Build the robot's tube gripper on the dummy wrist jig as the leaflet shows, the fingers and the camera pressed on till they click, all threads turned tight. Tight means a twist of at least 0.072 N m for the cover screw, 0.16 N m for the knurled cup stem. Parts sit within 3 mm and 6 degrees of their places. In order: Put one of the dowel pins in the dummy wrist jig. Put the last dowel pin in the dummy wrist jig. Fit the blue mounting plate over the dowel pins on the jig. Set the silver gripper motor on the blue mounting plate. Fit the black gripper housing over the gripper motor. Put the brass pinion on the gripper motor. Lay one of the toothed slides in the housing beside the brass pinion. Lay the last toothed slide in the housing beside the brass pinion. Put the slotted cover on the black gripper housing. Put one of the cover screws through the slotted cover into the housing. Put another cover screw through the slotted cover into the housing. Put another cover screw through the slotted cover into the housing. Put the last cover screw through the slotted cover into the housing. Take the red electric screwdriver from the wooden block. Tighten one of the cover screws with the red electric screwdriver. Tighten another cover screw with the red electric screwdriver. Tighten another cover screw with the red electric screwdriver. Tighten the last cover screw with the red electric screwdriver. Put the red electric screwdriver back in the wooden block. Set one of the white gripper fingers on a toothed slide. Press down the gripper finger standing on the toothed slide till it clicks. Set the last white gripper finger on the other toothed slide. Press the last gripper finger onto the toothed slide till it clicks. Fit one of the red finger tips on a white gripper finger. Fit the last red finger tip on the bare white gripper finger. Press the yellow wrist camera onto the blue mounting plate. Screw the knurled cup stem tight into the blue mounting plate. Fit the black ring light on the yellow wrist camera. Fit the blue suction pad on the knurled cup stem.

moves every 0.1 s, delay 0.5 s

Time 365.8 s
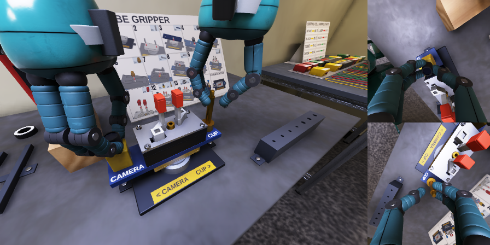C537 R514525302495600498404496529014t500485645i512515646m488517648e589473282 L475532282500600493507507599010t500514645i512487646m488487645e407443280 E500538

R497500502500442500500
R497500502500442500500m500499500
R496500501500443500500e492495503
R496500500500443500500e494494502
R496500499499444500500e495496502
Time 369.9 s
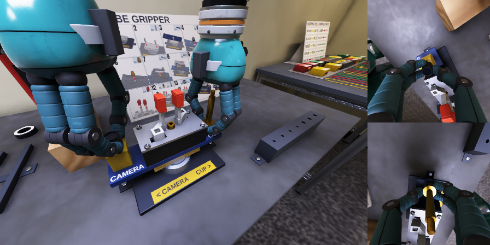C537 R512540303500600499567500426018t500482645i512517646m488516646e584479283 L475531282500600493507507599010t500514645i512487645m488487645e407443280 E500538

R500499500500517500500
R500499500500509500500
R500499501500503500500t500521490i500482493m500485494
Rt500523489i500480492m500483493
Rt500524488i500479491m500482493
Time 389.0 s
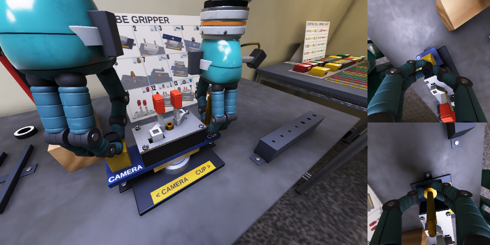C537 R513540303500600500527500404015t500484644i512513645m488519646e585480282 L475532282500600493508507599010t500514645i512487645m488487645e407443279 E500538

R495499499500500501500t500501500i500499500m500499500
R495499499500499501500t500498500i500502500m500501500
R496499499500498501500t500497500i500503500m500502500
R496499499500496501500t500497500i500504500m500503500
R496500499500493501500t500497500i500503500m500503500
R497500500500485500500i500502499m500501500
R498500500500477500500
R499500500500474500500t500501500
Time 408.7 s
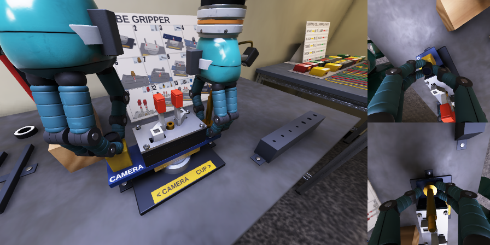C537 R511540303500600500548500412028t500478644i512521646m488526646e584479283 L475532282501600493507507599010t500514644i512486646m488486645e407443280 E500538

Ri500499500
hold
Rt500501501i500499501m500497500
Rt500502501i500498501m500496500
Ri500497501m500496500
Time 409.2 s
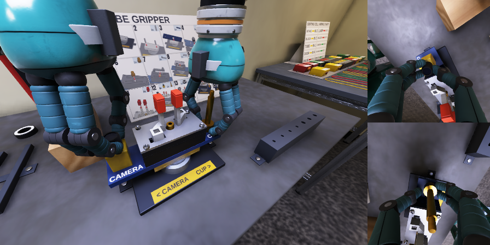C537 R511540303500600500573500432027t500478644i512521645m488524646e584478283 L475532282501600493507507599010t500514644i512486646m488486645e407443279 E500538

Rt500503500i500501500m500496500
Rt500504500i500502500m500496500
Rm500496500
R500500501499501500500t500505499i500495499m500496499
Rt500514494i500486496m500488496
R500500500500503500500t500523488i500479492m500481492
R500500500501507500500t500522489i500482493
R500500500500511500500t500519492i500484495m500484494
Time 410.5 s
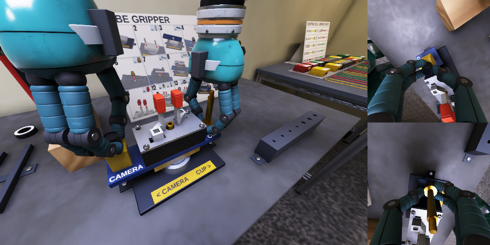C537 R511540303500600500569500427017t500484644i512518646m488518646e584479283 L475532282501600493507507599010t500514644i512486646m488486645e407443279 E500538

R497500499500518501500t500523489i500485494
R496500499500511501500t500522489i500487495
hold
Rt500521490i500489496m500478492
Ri500490496
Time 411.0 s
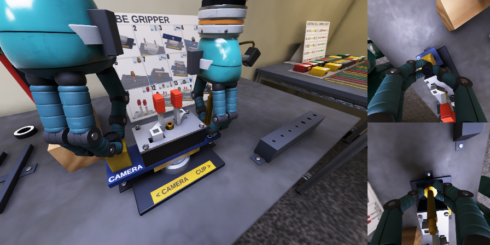C537 R512540303500600500537499407016t500484644i512516646m488519646e584479283 L475532282500600493507507599010t500514644i512486646m488486645e407443279 E500538

Rt500516493i500492497m500484494
R495500499500500501500t500505498i500497499m500494498
Rt500499500i500501500m500501500
R496500498500499501500t500498500i500502500m500502500
R496500498500498500500t500497500i500503500m500503500
R496500499500496500500t500496500i500503500m500504500 Li500522489
R497500499500492501500t500494500i500507500m500506500
R498500499500485501500i500507500m500506500
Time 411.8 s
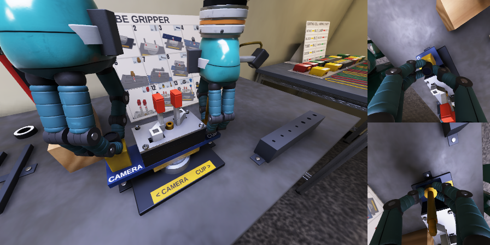C537 R512540304500600499522499402016t500484644i512514646m488520647e584480283 L475532282500600493507507599010t500514644i512486646m488486645e407443279 E500538

R499500499500478500500i500506500m500505500
R499500500500475500500t500498501i500502500m500501500
R499500500500475500500m500498500
R500500500500477500500m500497500
R500500500500481500500i500499500
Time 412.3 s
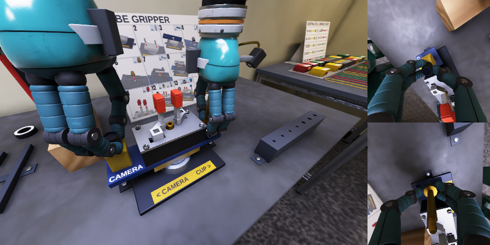C537 R512540303499600500528500404027t500478645i512521646m488523647e584479283 L475531282501600493507507599010t500514645i512487646m488486645e407443279 E500538

R500501500500490500500
hold
hold
R500500500
Rt500505500i500497500m500496500
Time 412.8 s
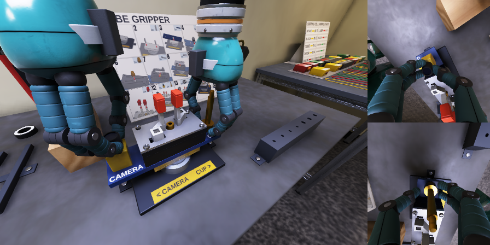C537 R511540303500600500567500426034t500474646i512525646m488526647e584478283 L475532282501600493507507599010t500514645i512487645m488486645e407443279 E500538

Rt500506500i500496500m500495500
Rt500506500i500496500m500495500
Rt500506500i500496500m500495500
Ri500496500m500495500
R500500500500501500500t500503498i500498499m500498499
Rt500513494i500490497m500490496
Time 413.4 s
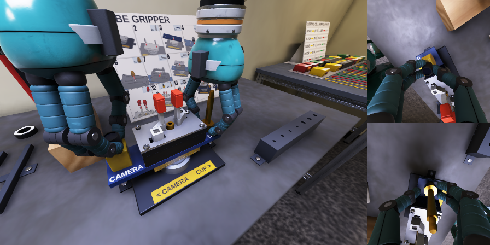C537 R511540303500600500573500432030t500476646i512523646m488523647e584478283 L475532282501600493507507599010t500514645i512487645m488486645e407443279 E500538

R500500501500501500500t500523488i500482493m500483492
R500500501500503500500t500526487i500479492m500480492
R500499500500507500500t500527485i500478491m500479491
R500499500500511500500t500528485i500477491m500478491
R500499501500516500500t500527485
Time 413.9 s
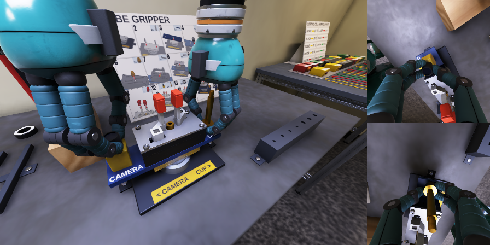C537 R511540303500600500572500431020t500482645i512520646m488519647e584478283 L475532282501600493507507599010t500514645i512487645m488486645e407443279 E500538

R500499501500521500500i500478491
R500499501500524500500t500526486
R500499500500525500500
R499499500500522500500t500525487i500480492
R498499500501518501500t500524487i500482492
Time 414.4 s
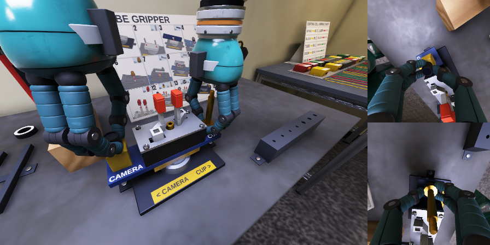C537 R511540303500600499563500422016t500485644i512519646m488517646e584479283 L475532282501600493508507599010t500514645i512487645m488486645e407443279 E500538

R497499499501511501500t500523488i500483493m500476490
Rt500523489i500485494
Rt500522489i500486494m500476490
Ri500487494
Rt500517493i500490496m500482494
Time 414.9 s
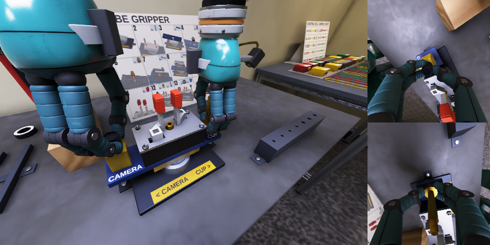C537 R512540304500600499527499404016t500485644i512516646m488520646e584480283 L475532282500600493507507599010t500514645i512487645m488486645e407443279 E500538

Rt500506498i500497499m500494498
R495500499500500500500t500499500i500501500m500501500
Rt500498500i500502500m500502500
R496500499500498501500t500497500i500503500m500503500
R496500499500496501500t500496500i500503500m500504500
R497500499499492500500t500494500i500505500m500505500
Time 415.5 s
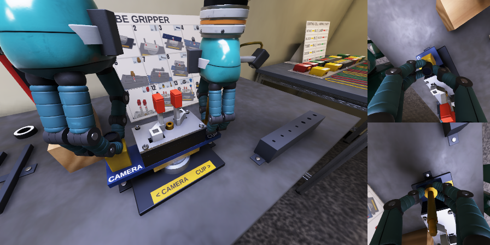C537 R512540304500600500522500402016t500485644i512515646m488520647e585480283 L475532282500600493507507599010t500514645i512487645m488486645e407443279 E500538

R497500499499484500500t500494500i500505500m500506500
R498500499500478500500i500505500
R500500499500475500500t500498501i500503500m500501500
R500500499500475500500i500501500m500497500
R500500500500478500500i500499500
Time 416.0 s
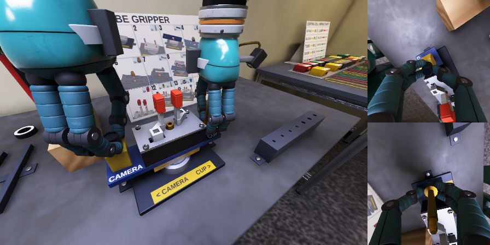C537 R512540304500600500526500403025t500480645i512521646m488523647e584480283 L475532282501600493507507599010t500514645i512487645m488486645e407443279 E500538

R500500500500481500500
R500500500500489500500
hold
hold
Rt500505500i500496500m500496500
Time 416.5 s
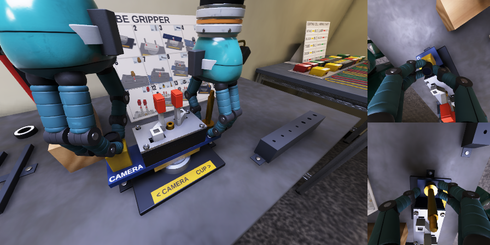C537 R511540303500600500563500423034t500475646i512526646m488526647e584479283 L475532282501600493507507599010t500514645i512487645m488486645e407443279 E500538

Rt500506500m500495500
Rt500506500i500495500m500495500
R500500500500501500500t500505500i500495500m500495500
Rt500501500i500499500m500498500
Rt500507497i500495498m500494498
R500501501500501501500t500517492i500487495m500487495
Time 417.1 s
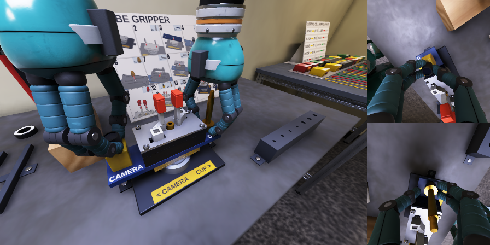C537 R511540303500600500573500432031t500476646i512524646m488524647e584479283 L475532282501600493507507599010t500514645i512487645m488486645e407443279 E500538

R500501501500503501500t500525487i500480492m500480492
R500500500500507500500t500518492i500485495m500486495
R500499500500511500500t500518492i500485495m500485495e499497501
R500499501500517500500t500521490i500482494m500483493
R500499501500522500500t500524488i500480493m500480492
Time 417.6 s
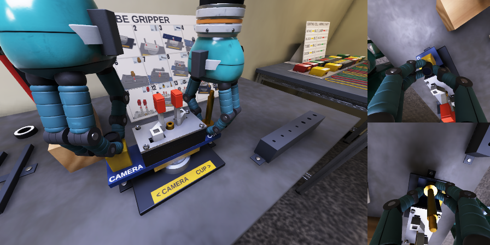C537 R511540303500600500573500431021t500482645i512521647m488519647e584479283 L475532282501600493507507599010t500514645i512487645m488486645e407443279 E500538

R500500500500524500500t500526486i500479491m500478490 Li500521490
R499500500500524500500t500525486
R498499500500521500500t500524487i500482492
R498499500500518500500i500483493
R497499499500511500500
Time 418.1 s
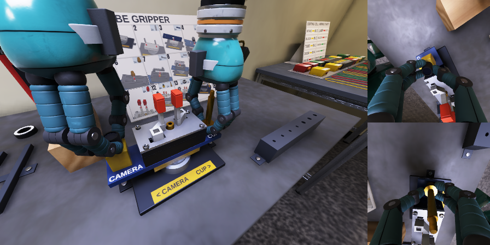C537 R511540303500600500560500420017t500485644i512519646m488518646e584478283 L475531282501600493507507599010t500514645i512487645m488486645e407443280 E500538

Rt500525487m500474489
hold
R496500499500501501500
hold
hold
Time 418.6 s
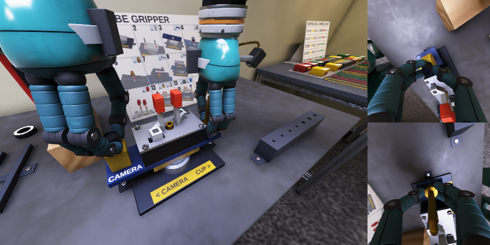C537 R512540304500600500525500403016t500485644i512516645m488520646e584479283 L475531282500600493507507599010t500514645i512487645m488486645e406443279 E500538

R495499498500495500500t500524487 L500502500
R495500498500490500500 L500503500
R496500498500493501500 L499504500
R496500498 L499506500
R496501498 L500508500
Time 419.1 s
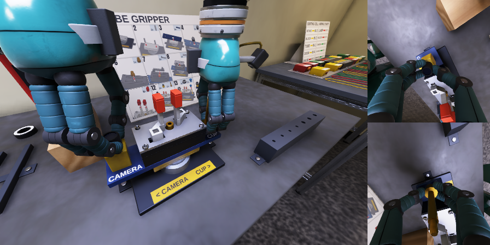C537 R512540304500600500522500402016t500485644i512516645m488520646e584480283 L475531282500600493507507599010t500514645i512487645m488486645e406443279 E500538

L499509500
L500510500t500473485i500523490m500521491
R496501498 L501511500
hold
hold
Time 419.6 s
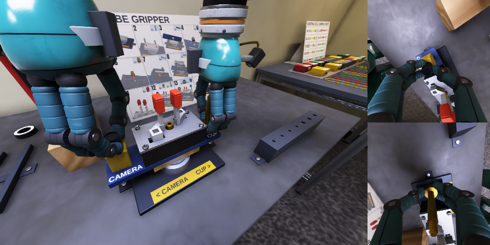C537 R512540304500600500530500405016t500485644i512516645m488520646e584479283 L475532282501600493507507599010t500513644i512486645m488486645e407444280 E500538

L501506499
R496499498 L500502499
L501501500
L501501500
hold
hold
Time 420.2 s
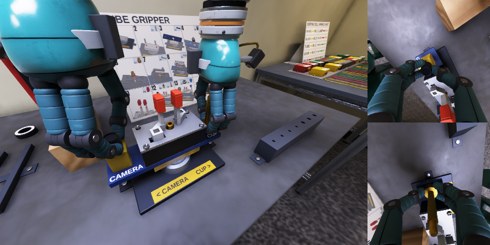C537 R512540304500600500530500405016t500485644i512516645m488520646e584480283 L475532283501600493508506600010t500512643i512485646m488485645e407444280 E500538

hold
R497499497
hold
R498500497 L502501500
hold
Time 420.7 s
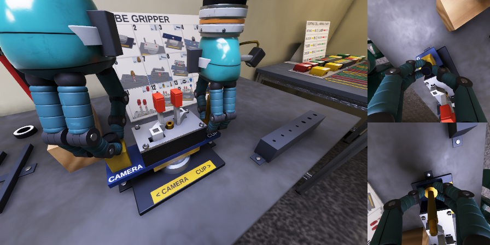C537 R512540304500600500530500405016t500485644i512516645m488520646e584479283 L475532282500600493507507599010t500512644i512485646m488485645e406444280 E500538

hold
hold
R497499497500502500500
R497499497500505500500
R497499497500506500500
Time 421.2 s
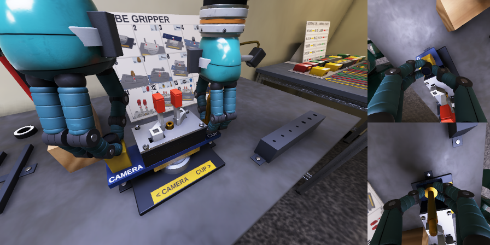C537 R512540304500600500530500405016t500485644i512516645m488520646e585479283 L475532282500600493507507599010t500512644i512485646m488485645e407444279 E500538

R497500497499506500500
R497500498499505501500
R497499498500505501500
hold
hold
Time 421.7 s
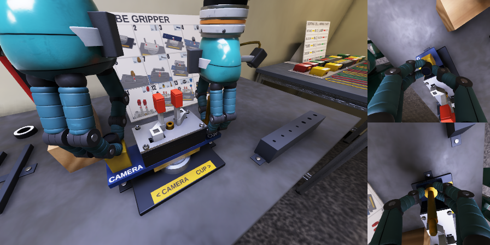C537 R512540304500600500526500403016t500485644i512516645m488520646e585479283 L475532282500600493507507599010t500512644i512485646m488485645e407444280 E500538

Rt500518492i500490496m500480492
Rt500506498i500496499m500493498
Rt500499500i500501500m500501500
Rt500498500i500502500m500502500
R496500498t500497500i500503500m500503500
